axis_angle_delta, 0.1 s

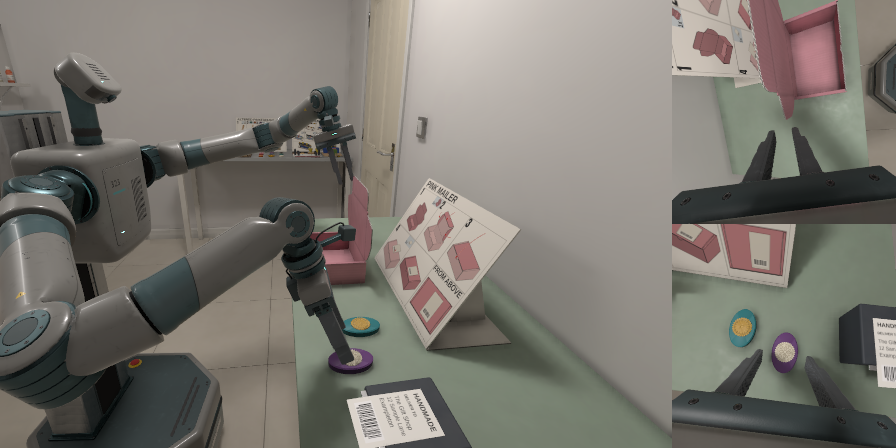R 693 -420 878, 37 3 -93, 9 -100 0, 78. L 746 168 1049, 30 -6 -95, -95 -9 -29, 30. Base. Camera 638 -937 1303, 7 93 -35, 100 -6 3

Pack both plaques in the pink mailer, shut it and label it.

right position: 1.4 0.0 -3.5; rotation: 0.03 -0.45 0.89 0.6
left position: 0.0 0.0 0.0
base: 0.0 0.0 0.0
